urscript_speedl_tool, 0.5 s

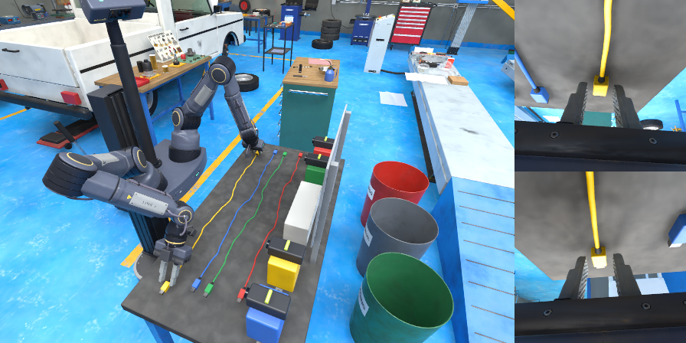R -287 797 472, -20 82 -54, 93 0 -36, 30. L 2 797 1242, 20 82 53, -94 0 35, 30. Base. Camera 1665, 0 60 80, 100 0 0

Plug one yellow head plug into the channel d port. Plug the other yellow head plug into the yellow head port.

speedl(in_tool([0.000, -0.002, 0.027, 0.00, 0.00, -0.01]), a=5) # right
rq_move(185) # right
speedl(in_tool([0.000, 0.001, 0.025, 0.00, 0.00, 0.00]), a=5) # left
rq_move(185) # left
set_base([0.000, 0.000, 0.000])
